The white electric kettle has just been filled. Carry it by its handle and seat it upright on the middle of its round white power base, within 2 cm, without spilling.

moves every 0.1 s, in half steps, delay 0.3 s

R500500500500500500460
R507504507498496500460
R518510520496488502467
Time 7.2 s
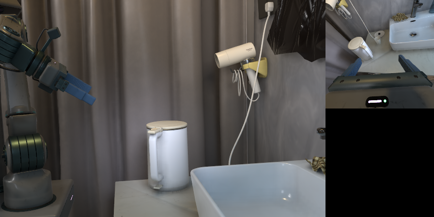C506 R454513474577555533528519406110e379466535

R533518535492478503500
R544524546488470503500
R549528555488466505500
R549528555486466505500
R549528555486466503500
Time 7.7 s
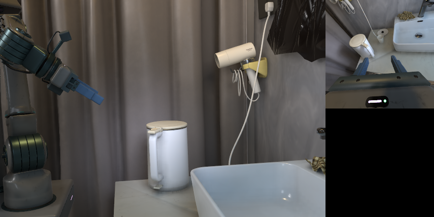C506 R460516481570558541541514410066e379465532

R549528555488466503500
R549530555488466505500
R549528555486466505500
R549530553486466505500
R548532552488466503500
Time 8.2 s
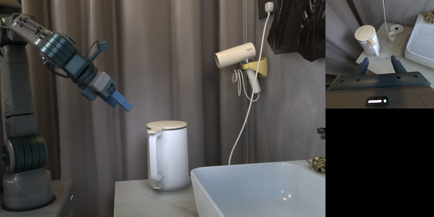C506 R472523494554566552565506424066e383464527

R544536552488466503500
R537540554486466503500
R530540545488470503500
R519536532492478503500
R508524519494486501500
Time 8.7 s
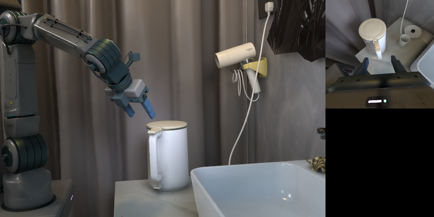C506 R484532508534575557586501449066e392464519

hold
R500500502
hold
hold
R501508506
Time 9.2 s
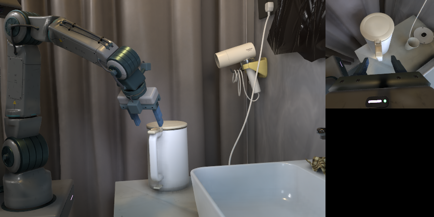C506 R488539514524579557592500462066e399464515

R503518516
R507534529
R511550539500498500500
R514560545
R516562546
R515552539
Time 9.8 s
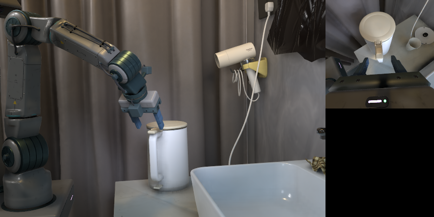C506 R489543518524579557592500462066e400464515

R512538527
R508526519
R505520514
R503512510
hold
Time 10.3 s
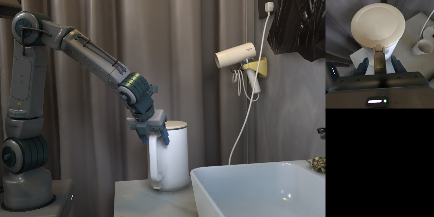C506 R493558529523579557593500462066e407466512

hold
R500500498500500500460
R500500500500500500460
R500500500500500500460
R500500500500500500474
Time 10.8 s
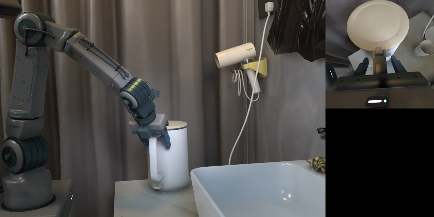C506 R493560530523579557593500462066e408466511

hold
hold
hold
hold
R500494502504500498500
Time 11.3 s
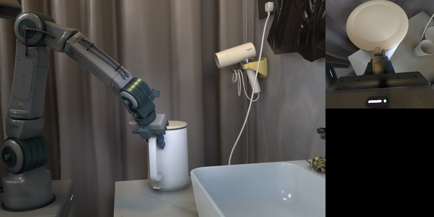C506 R494560530524579557592500462025e408466511

R500488502506500499500
R500478502508498497500
R502468502512498495500
R504456502
R504440496
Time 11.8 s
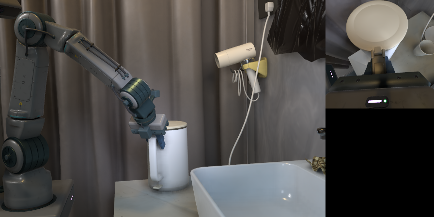C506 R494560530524579557592500462025e408466511

R512428495
R521424494
R527428494
R525434494509502495500
R520446496
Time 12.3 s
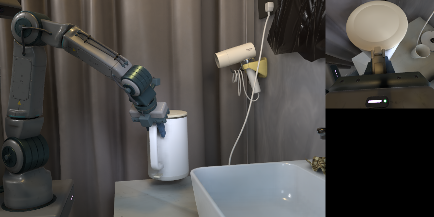C506 R495549530523578559593501463025e405465513

R514460497509500495500
R506476499
R502486500
hold
R500492500510500495500
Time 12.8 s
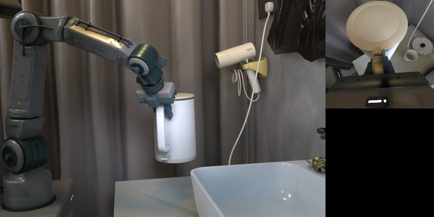C506 R501535529524577559593500462025e405465513

hold
R498492498510500497500
hold
R500490498510500495500
R511490493509502495500
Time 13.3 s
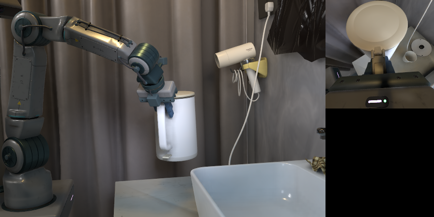C506 R501534529525576561593500462025e405465513

R526490484506506497500
R547488472504508498500
R562484463504510498500
R574484454504512498500e556518461
R585484447504514498500e564524458
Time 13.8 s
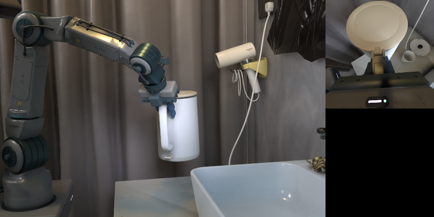C506 R505534526526576560592500460025e409466510

R589484444504514496500e568530458
R593486444506514497500e570534460
R597486452509514495500e574540462
R602486465509514495500e577546469
R606488487507514495500e578552479
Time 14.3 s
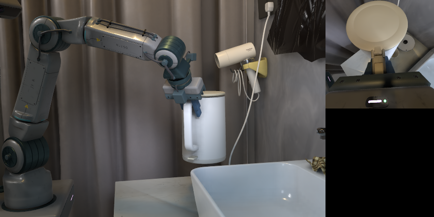C506 R524533515530579554587501451025e423471503

R606488505507514495500e581556489
R606492522509514493500e583560497
R602500529509514493500e580562505
R586522528507512493500e570560506
R568540524507508493500e554552505
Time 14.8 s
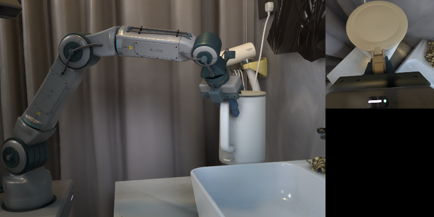C506 R552532507536580549579502439025e445485497

R541548514e534534499
R519542508507502495500e517514493
R504530502e505502490
R502518502e501498490
R500504502e495494488
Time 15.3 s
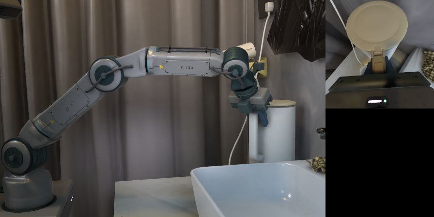C506 R574544513541579546573501432025e463501500

Re495494490
Re495494491
R498486502505500492500e497494492
Re495494490
Re497496492
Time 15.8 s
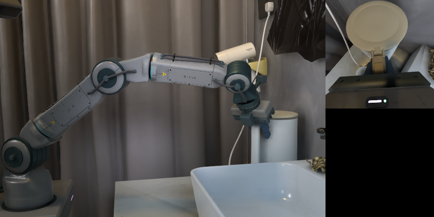C506 R574550513541579545573502431025e463501500

Re499496492
R498488500507500493500e501494492
Re499494490
Re499494492
Re499496492
